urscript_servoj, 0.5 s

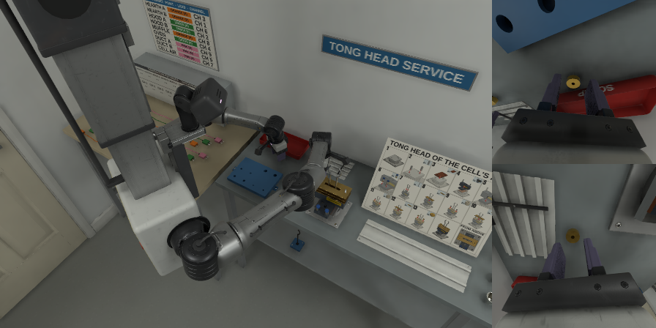R joints 85 -6 -106 39 -87 77 93, 666 20 50, 6 -7 -100, -73 -68 0, 34. L joints 68 40 -78 93 -110 85 48, 568 211 41, 9 -1 -100, 7 100 0, 42. Torso joints 330. Base. Camera -13 -735 1215, 27 62 -74, 87 -48 -8
servoj([1.4764, -0.0983, -1.8448, 0.6815, -1.5187, 1.3388, 1.6202]) # right
rq_move(164) # right
servoj([1.1935, 0.6931, -1.3659, 1.6272, -1.9276, 1.4819, 0.8403]) # left
rq_move(142) # left
set_torso([0.330])
set_base([0.000, 0.000, 0.0000])

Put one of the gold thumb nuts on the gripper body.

servoj([1.4583, -0.1066, -1.8468, 0.6610, -1.5200, 1.3288, 1.6440]) # right
servoj([1.1930, 0.6944, -1.3657, 1.6286, -1.9276, 1.4815, 0.8405]) # left
set_base([0.000, 0.000, 0.0003])
